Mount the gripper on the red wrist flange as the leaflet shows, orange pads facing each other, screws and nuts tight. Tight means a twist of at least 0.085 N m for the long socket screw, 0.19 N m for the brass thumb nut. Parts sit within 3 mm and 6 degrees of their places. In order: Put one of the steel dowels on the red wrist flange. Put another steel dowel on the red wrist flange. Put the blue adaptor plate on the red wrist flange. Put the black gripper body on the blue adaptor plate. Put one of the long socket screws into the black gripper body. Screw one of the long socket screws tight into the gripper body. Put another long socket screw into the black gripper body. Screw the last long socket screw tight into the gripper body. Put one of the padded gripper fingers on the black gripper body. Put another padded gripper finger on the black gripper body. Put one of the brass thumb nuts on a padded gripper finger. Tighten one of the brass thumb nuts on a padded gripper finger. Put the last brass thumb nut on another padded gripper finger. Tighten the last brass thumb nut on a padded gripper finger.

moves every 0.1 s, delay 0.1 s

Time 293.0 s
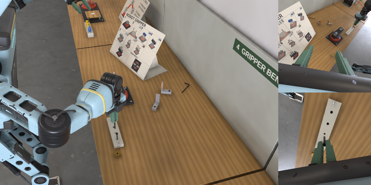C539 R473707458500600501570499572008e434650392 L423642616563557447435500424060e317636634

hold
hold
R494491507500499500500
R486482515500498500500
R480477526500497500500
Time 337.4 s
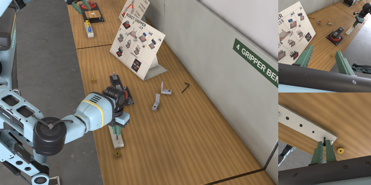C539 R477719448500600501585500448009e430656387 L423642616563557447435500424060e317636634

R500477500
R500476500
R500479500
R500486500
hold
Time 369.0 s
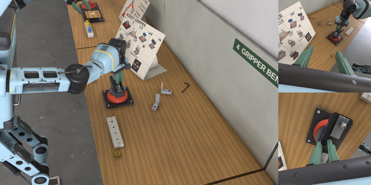C539 R475707528500600501445500416016e437653462 L423642616563557447435500424060e317636634

R501499500500448500500
R501500500500448500500
R500500500500448500500
R500500500500448500500
R500499500501448500500
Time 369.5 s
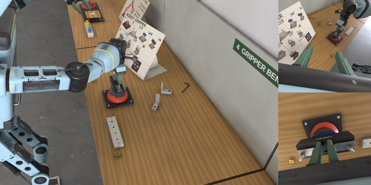C539 R476707528500600500549500413016e438650461 L423642616563557447435500424060e317636634

R500500500501448500500
R500500500500449500500
R500500500500448500500
R500500501500447500500
R500500500500448500500
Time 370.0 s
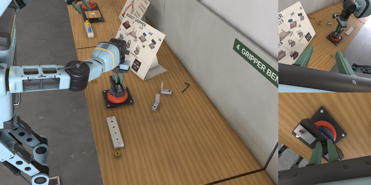C539 R476707528500600501599500483016e438649461 L423642616563557447435500424060e317636634

R500500500500448500500
R500500500500448500500
R500500500500448500500e500501499
R500499500500449500500
R500500500500448500500
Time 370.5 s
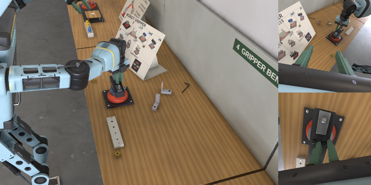C539 R475707528500600501560499580016e439648460 L423643616563557447435500424060e317636634

R500500500500448500500
R500500500500448500500
R500499500500449500500
R500500500500448500500
R500500500500451500500
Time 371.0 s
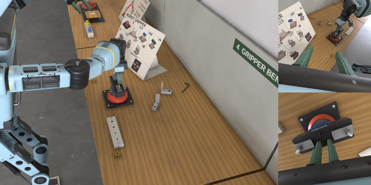C539 R475707528501600501466499594016e439646460 L423642616563557447435500424060e317636634

R500500500500470500500
R500500500500490500500
hold
R500500500500500500484
hold
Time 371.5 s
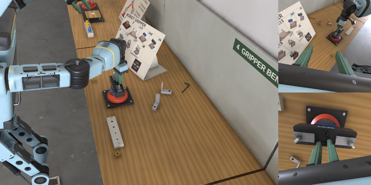C539 R475707528500600501443499582015e439645460 L423642616563557447435500424060e317636634

hold
hold
R500500499500504500500
R500500500500522500500
R500500500500542501500
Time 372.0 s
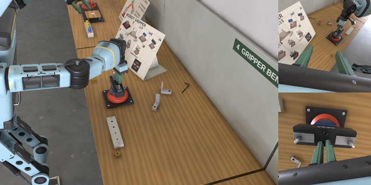C539 R475707528501600501448499585008e439646460 L423642616563557447435500424060e317636634

R500500500500551501500
R500500500500552500500
R500500500500551500500
R500500500500552500500
R500500500500553500500
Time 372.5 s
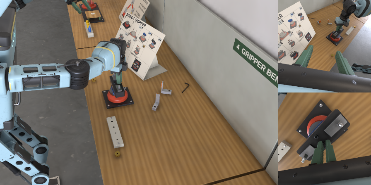C539 R475707528500600501549499587008e439647460 L423642616563557447435500424060e317636634

R500500500500552500500e499506499
R500500500500552500500
R500500500500552500500
R500500500500551500500
R500500500500552500500
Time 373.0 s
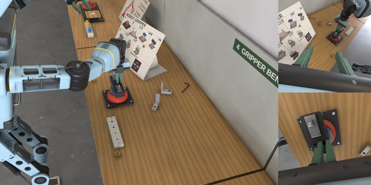C539 R475707528500600501599500517008e439649460 L423642616563557447435500424060e317636634

R500500500500552500500
R500500500500552500500
R500500500500552500500
R500500500500552500500
R500500500500551500500
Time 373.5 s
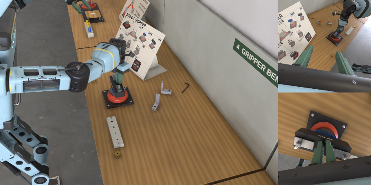C539 R475707528500600501568500426008e438650461 L423642616563557447435500424060e317636634

R500500500500552500500
R500500500500552500500
R500500500500552500500
R500500500500552501500
R500500500500552501500e497507502
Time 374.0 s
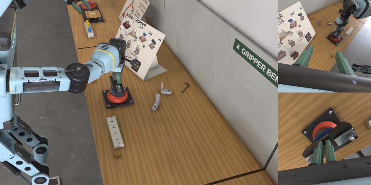C539 R475707528500600501467501406009e437652461 L423642616563557447435500424060e317636634

R500500500500553500500
R500500500500553500500
R500500500500552500500
R500500500500552500500
R500500500500553501500
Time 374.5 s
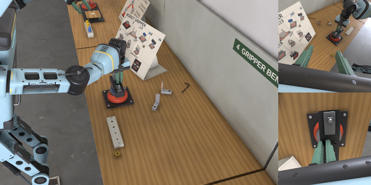C539 R475707528500600501406501467008e437655461 L423642616563557447435500424060e317636634

R500500500500549501500
R500500500500531500500
R500500500499511500500
hold
hold
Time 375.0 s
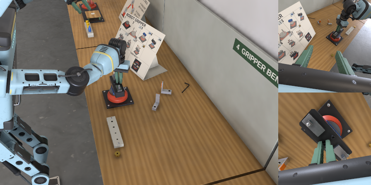C539 R475707528500600501403500524008e436656462 L423642616563557447435500424060e317636634

R500500500500499500510
R500500500500500500508
hold
hold
R500500500501496500500
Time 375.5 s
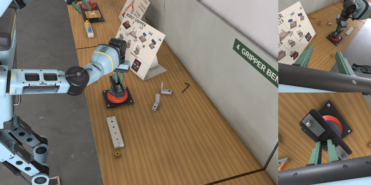C539 R475707528500600501403500524016e436656462 L423642616563557447435500424060e317636634

R500500500501478500500
R500500500500460500500
R500500500499452500500
R500500500500450500500
R500500500500450500500
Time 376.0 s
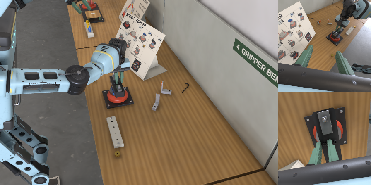C539 R475707528500600501411500455016e437654462 L423642616563557447435500424060e317636634

R501500499500450500500
R500500500500450500500
R500499500500453500500
R500493500501470500500
R500486500501487500500
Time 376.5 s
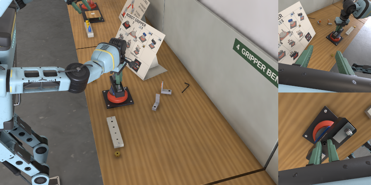C539 R475707528500600500470500405016e437652462 L423642616563557447435500424060e317636634

R500480500500491500500
R500477500500488500500
R500478500500486500500
R500479500500486500500
R500482500500489500500
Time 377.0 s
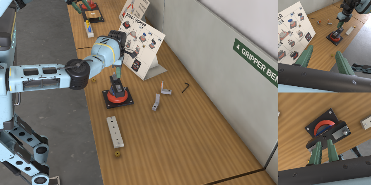C539 R475694528500600501495501400016e439645460 L423642616563557447435500424060e317636634

R500487500500492500500
R500494500
hold
hold
hold
B506497505
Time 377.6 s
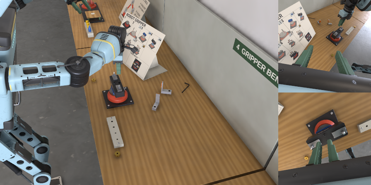C539 R475691528500600501502501400016e440643460 L423642616563557447435500424060e317636634

B517492513
R502501500 B529487521
B539482528
B547478535
B553476540
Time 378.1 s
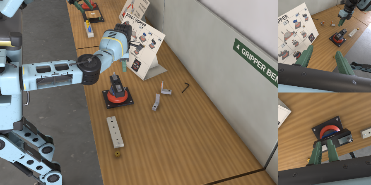C539 R485691535500600501508501400016e453643465 L428642619566557451440501420060e320636631

B555476541
B556475542
B554476540
B548479536
B540482531
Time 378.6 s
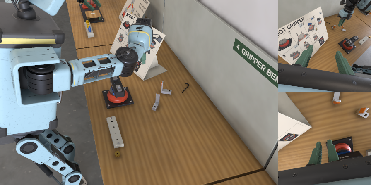C539 R509691554499600501523501403016e489643480 L440642629573557462453500412060e331636623

B531486524
B521490516
B509495507
hold
hold
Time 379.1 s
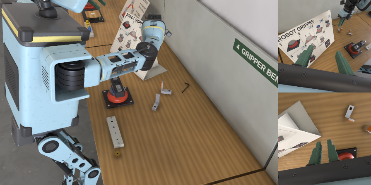C539 R521691566499600501531501405016e506643490 L445643634575557467460500408060e337636620

hold
hold
hold
hold
hold
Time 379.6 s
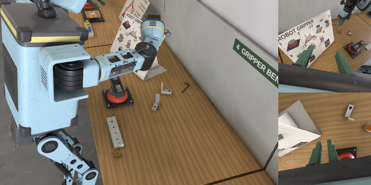C539 R520691565499600501531501405016e505643490 L444642634575557467460500408060e337636620

R502505495500503497534
R507511489499507493500
R510516483498510490500
R511518480499512489500
R512520479500514488500
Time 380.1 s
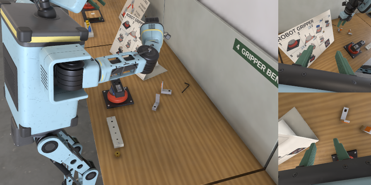C539 R523696560511599499520496402050e509647484 L444642634575557467460500408060e337636620

R513520478500514487500
R512519479500513486500
R512519479501512486500
R511519480502512488500
R511517481503511488500
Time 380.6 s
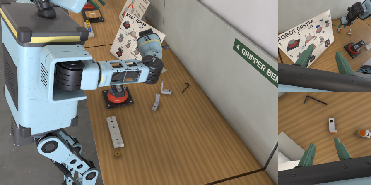C539 R529706549532594494496496400050e512652476 L444642634575557467460500408060e337636620

R509513485502508490500
R506509489501506493500
R502505495
R501502498500501499500
hold
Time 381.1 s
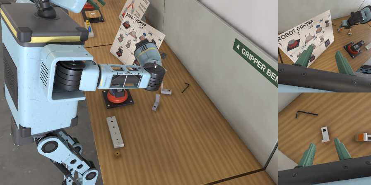C539 R533712542546589492481501402050e514656470 L444642634575557467460500408060e337636620

R500500500
R500502500
R504511499
R509521498
R512528497
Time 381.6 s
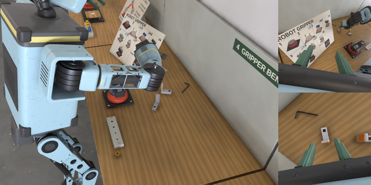C539 R534714542546589492481501402050e513657470 L444642634575557468460500408060e337636620

R512529497
R509525497
R507519498500500500500
R506516499
R506513500
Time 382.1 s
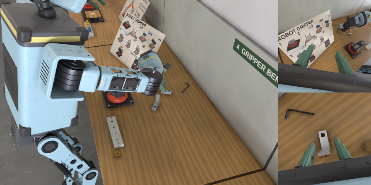C539 R539728540546589491481500402050e511663470 L444642634575557467460500408060e337636620

R503508500
hold
hold
hold
R501500500500500500460
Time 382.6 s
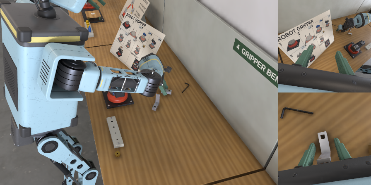C539 R541732540546589491481500402050e510664471 L444642634575557467460500408060e337636620

R501500500500500500460
R500500500500500500460
R500500500500500500467
hold
hold
R500496500500499500500
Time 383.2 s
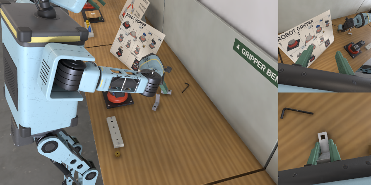C539 R541732540546589491481500402021e510664471 L444642634575557467460500408060e337636620

R499489501500497500500
R498482503500493500500
R495479506500488500500
R493478509500484500500
R491477511500483500500
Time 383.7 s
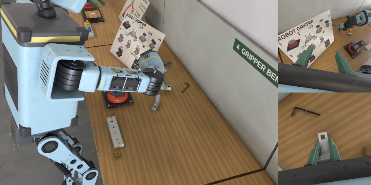C539 R540724542547588498495500400021e513661468 L444642634575557467460500408060e337636620

R490477513500483500500
R489478514500482500500
R488479514500482500500
R488479513500483500500
R488478514500483501500
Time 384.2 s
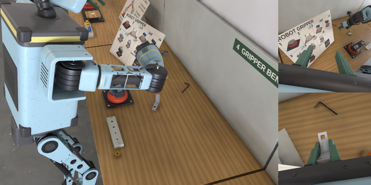C539 R533712549545588514529500404021e516655466 L444642634575557467460500408060e337636620

R488479514500482501500
R488479513500483500500
R488479514500483500500
R488480513500483500500
R488480513501484500500
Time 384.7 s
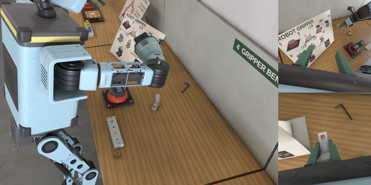C539 R526699558537588529561500421021e518648466 L444642634575557467460500408060e337636620

R490483510500487500500
R493487508500489500500
R496493505500493500500
R498497501
hold
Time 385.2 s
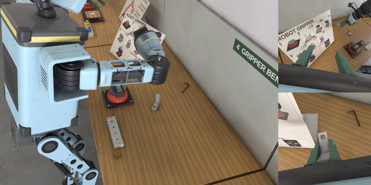C539 R523693561532588535574500432021e518645467 L444642634575557467460500408060e337636620

hold
hold
B497499500
B488495500
B476490500
B464485500
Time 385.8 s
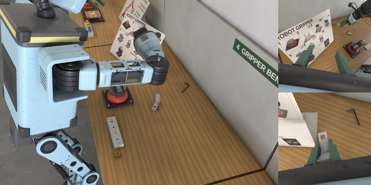C539 R521693559531589534573500432021e517645465 L443643632575557467460500408060e336636619

B454481501
R499498498501500500500 B447479501
B444477501
B444477500
B447478500
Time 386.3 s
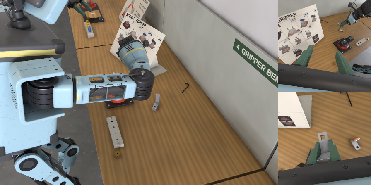C539 R504693534531588535574501432021e502645442 L425642607575557468460500408060e320636596

B453480501
B461484501
B472488500
B484493500
hold
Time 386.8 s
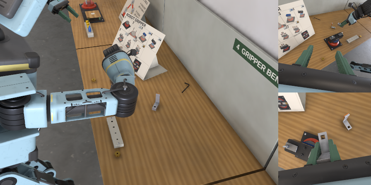C539 R490692513532588536574501432021e486645419 L411642586576557468461501408060e305636572

hold
hold
hold
hold
hold
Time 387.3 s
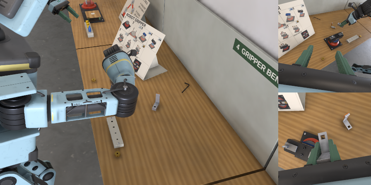C539 R491693515531588535574501432021e486645420 L412642587575557468460500408060e305636573

R500500500
hold
hold
hold
R498497502500496500500
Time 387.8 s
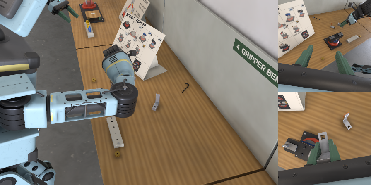C539 R491693514531588535574501432021e486645420 L412642587576557468460500408060e305636573

R496494505500492500500
R493491508500488500500
R489491510500485500500
R488492511500483500500
R488494512500483500500
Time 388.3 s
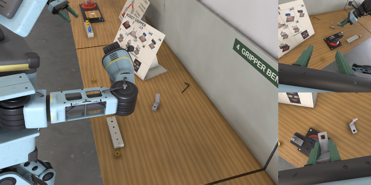C539 R487689518524588541586501449021e486643420 L412642587576557468461500408060e305636573

R487496513500483500500
R486498513500483500500
R486499513501483500500
R487500513501483500500
R487502513500483500500
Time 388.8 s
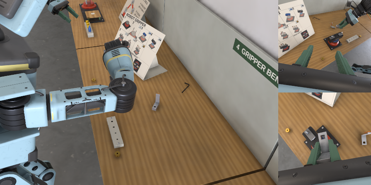C539 R480688525510588547598500479021e485643423 L412642587576557468461500408060e305636573

R486504512500483500500
R487506511500483500500
R488507510500484500500
R490508509500485500500
R491509508500486500500
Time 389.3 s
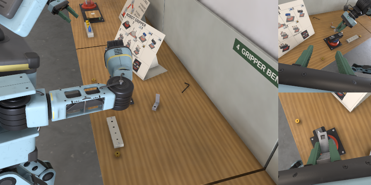C539 R472691532493588547599500514021e482646430 L412642587576557468461500408060e305636573

R493508505500489500500
R495506503500492500500
R499503502500496500500
hold
hold
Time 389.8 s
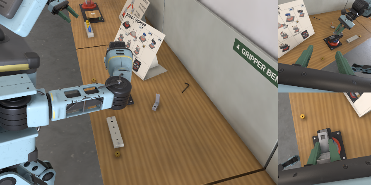C539 R470694534488588546596500526021e480647432 L412642587576557468460500408060e305636573

hold
R498503507501499500500
R496506513
R496508511
R499508504
R501509500
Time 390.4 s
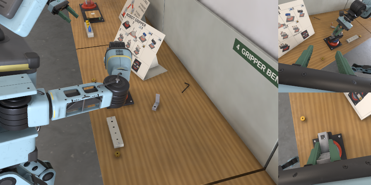C539 R469697538487588546596500527021e478649436 L412642587576557468461500408060e305636573

R501509499
R500506499
R500504500
R500504500
R500504500
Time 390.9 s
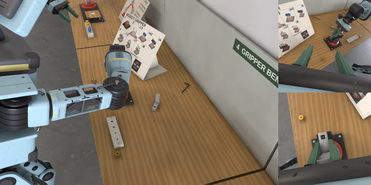C539 R469700538487588547596500527021e477650436 L412642587576557468460500408060e305636573

hold
hold
hold
R500502500
R500505500
R500506500
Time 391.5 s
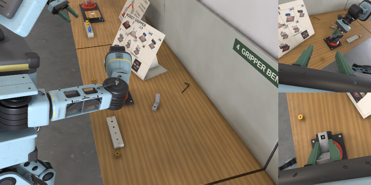C539 R469702538487588546596500527021e477651436 L412642587576557468461500408060e305636573

R500506500
hold
hold
hold
R500501500500500500515
hold
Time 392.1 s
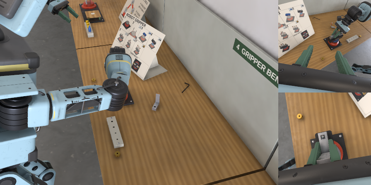C539 R469704538487588547596499527021e477652436 L412642587576557468461500408060e305636573

hold
hold
R500495498
R501487496
R503478493
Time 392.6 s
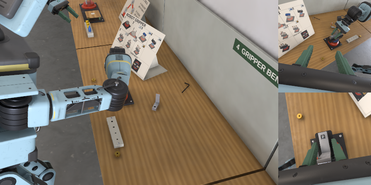C539 R469703538487588547596499527036e477652435 L412642587576557468460500408060e305636573

R503470490
R502470489
R502474492
R501484495
hold
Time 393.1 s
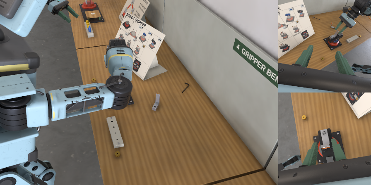C539 R471688533487587547596499527036e482645430 L412642587576557468460500408060e305636573

hold
R500500500
hold
R504495498501502501514
R511488494503506501500
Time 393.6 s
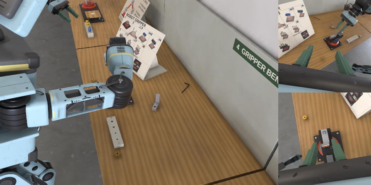C539 R471687532487587547596500527036e482644430 L412642587576557468461500408060e305636573

R523490486506509501500
R534502479509512502500
R539514475510514502500
R540521475510515501500
R539524476511515500500e505517459
